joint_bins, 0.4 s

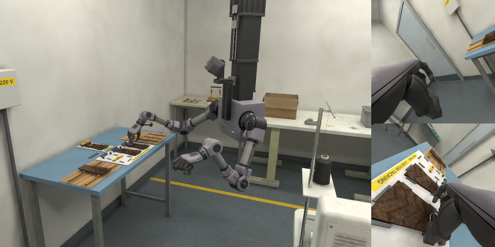R joints 32 42 83 58 -80 -42, 594 -511 31, 16 -12 -98, 81 59 6, 29, tips 15 16 108, 24 77 110, 5 43 74, -11 40 66, -27 38 59. L joints 18 11 131 7 -83 7, 549 301 132, 47 0 -88, -88 0 -47, 23, tips 15 -20 108, 23 -72 109, 5 -44 74, -11 -40 66, -27 -37 60. Torso joints 318. Base. Camera 1046 1509 773, -38 -88 -28, -92 40 1

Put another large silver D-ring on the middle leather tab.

105 132 157 113 150 136 76 128 128 128 128 128 128 128 128 128 128 128 128 128 128 128 128 128 128 128 128 128 62 128 128 128 128 128 128 128 128 128 128 128 128 128 128 128 128 128 128 128
